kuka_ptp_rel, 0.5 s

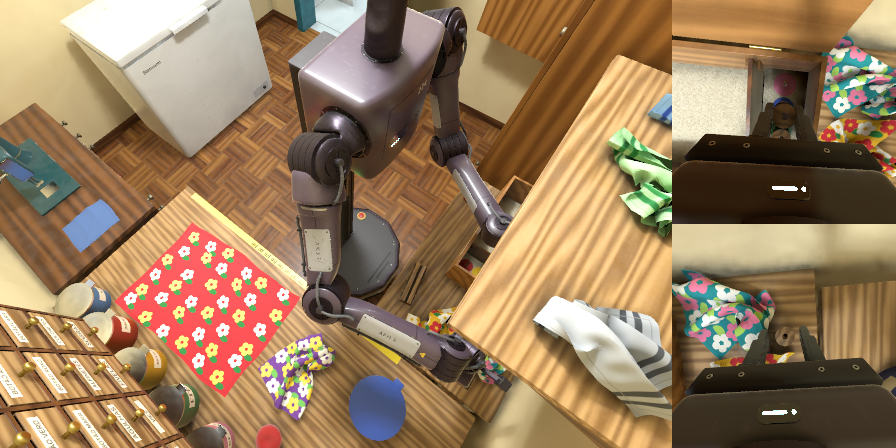R joints 32 38 -35 74 -51 -43 79, 615 -291 913, 42 0 -91, 0 -100 0, 44. L joints 26 -9 -35 71 26 -80 11, 594 -16 955, 35 0 -94, 0 -100 0, 29. Torso joints 878. Base. Camera 341 -485 1879, -28 31 -91, 79 62 -4

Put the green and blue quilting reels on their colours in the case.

R: PTP_REL {A1 -0.34, A2 -0.50, A3 -1.07, A4 -1.64, A5 2.57, A6 0.88, A7 -1.76}
L: PTP_REL {A1 -0.34, A2 0.73, A3 0.12, A4 -0.75, A5 -4.97, A6 1.20, A7 4.76}
L: GRIP(25.1)
